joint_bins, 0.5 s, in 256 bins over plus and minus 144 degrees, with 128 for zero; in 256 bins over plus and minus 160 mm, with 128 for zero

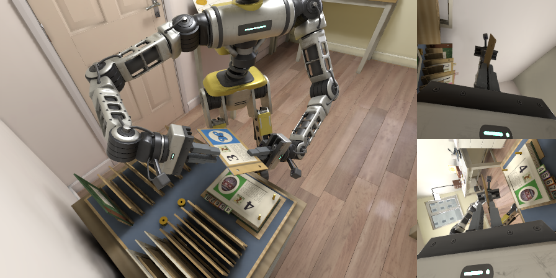R joints 66 69 -68 84 -36 74 -1, 465 -262 232, 6 89 -46, 11 -46 -88, 15. L joints 36 9 -68 69 7 44 -57, 447 -147 169, 20 -87 46, -10 45 89, 1. Torso joints 387. Base. Camera 804 -340 642, -69 14 -71, 28 96 -7

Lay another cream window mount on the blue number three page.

132 128 130 121 121 132 121 34 125 131 129 133 127 115 125 1 128 128 128 128
